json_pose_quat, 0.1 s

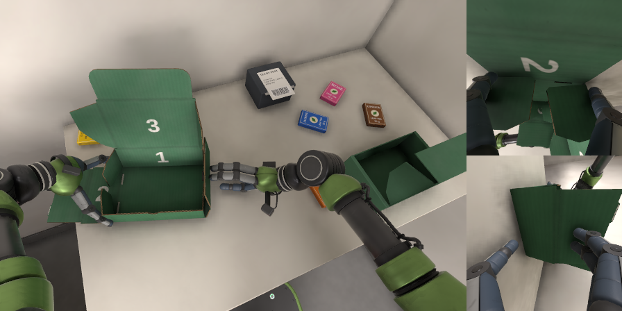R 467 12 67, 33 92 -23, 1 24 97, 85, tips 0 -51 145, 12 53 146, -12 50 147. L 533 273 20, -16 -65 -74, 97 -23 0, 126, tips 0 80 142, 12 -78 143, -12 -90 136. Base. Camera 245 84 636, 44 -19 -88, -28 -96 6
{"right": {"position": [0.467, 0.012, 0.067], "rotation": [0.129, 0.108, 0.776, 0.608], "gripper": 0.085, "thumb": [0.000, -0.051, 0.145], "index": [0.012, 0.053, 0.146], "middle": [-0.012, 0.050, 0.147]}, "left": {"position": [0.533, 0.273, 0.020], "rotation": [0.221, 0.733, 0.579, -0.281], "gripper": 0.126, "thumb": [0.000, 0.080, 0.142], "index": [0.012, -0.078, 0.143], "middle": [-0.012, -0.090, 0.136]}, "base": [0.000, 0.000, 0.000]}

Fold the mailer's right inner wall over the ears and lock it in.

{"right": {"position": [0.468, 0.012, 0.067], "rotation": [0.129, 0.109, 0.777, 0.607], "gripper": 0.086, "thumb": [0.000, -0.050, 0.146], "index": [0.012, 0.055, 0.146]}, "left": {"position": [0.532, 0.272, 0.019], "rotation": [0.221, 0.734, 0.578, -0.282], "thumb": [0.000, 0.068, 0.148], "index": [0.012, -0.067, 0.149], "middle": [-0.012, -0.076, 0.144]}}
